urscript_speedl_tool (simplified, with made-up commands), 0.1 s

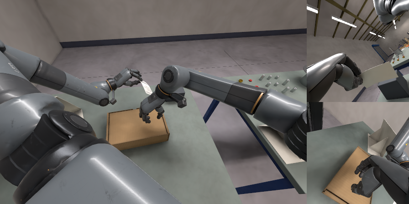R 0 468 298, 13 99 2, -97 14 -20, 30, tips 16 24 123, 26 70 125, 6 69 124, -15 71 121. L -76 435 522, 67 58 46, -46 81 -36, 0, tips 17 -37 123, 24 -51 124, 6 -53 124, -13 -42 59. Base. Head 36 50. Camera 617, 0 77 64, 100 0 0

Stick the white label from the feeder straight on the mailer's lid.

right: speedl(in_tool([0.000, 0.000, 0.000, 0.00, 0.00, 0.00]), a=5)
right: rq_move(175)
right: set_thumb([0.000, 0.000, 0.000])
right: set_index([0.000, 0.000, 0.000])
right: set_middle([0.000, 0.000, 0.000])
right: set_ring([0.000, 0.000, 0.000])
left: speedl(in_tool([0.138, 0.140, -0.127, -0.02, 0.22, 0.12]), a=5)
left: rq_move(255)
left: set_thumb([0.000, 0.000, 0.000])
left: set_index([0.000, 0.000, 0.000])
left: set_middle([0.000, 0.000, 0.000])
left: set_ring([0.000, -0.004, -0.009])
set_base([0.000, 0.000, 0.00])
set_head([0.00, 0.00])
